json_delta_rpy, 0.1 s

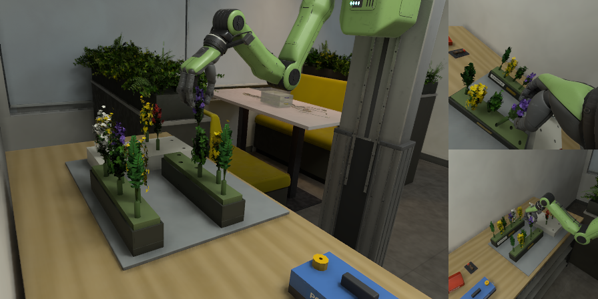R 580 -161 268, -2 0 -100, 100 -1 -2, 36, tips 15 20 124, 24 71 126, 6 71 125, -10 40 64. Base. Camera 1087 530 439, -62 -71 -33, -76 64 6

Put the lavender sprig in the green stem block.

{"arm": {"position": {"x": -0.4, "y": 0.3, "z": -7.9}, "rotation": {"roll": -0.1, "pitch": -0.1, "yaw": 0.3}, "grip": 0.34}}
